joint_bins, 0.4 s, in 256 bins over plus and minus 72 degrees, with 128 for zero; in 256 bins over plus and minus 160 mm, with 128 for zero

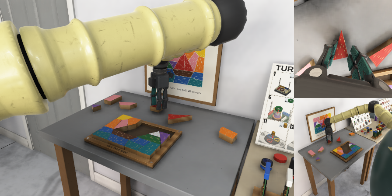R joints 103 34 60 85 -76 -69 -98, 852 -185 42, 0 1 -100, -59 -81 -1, 40. Torso joints 654. Base. Camera 0 -597 455, 81 45 -38, 48 -87 -1

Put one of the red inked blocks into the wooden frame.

135 134 128 143 127 126 136 80 129 128 128 128
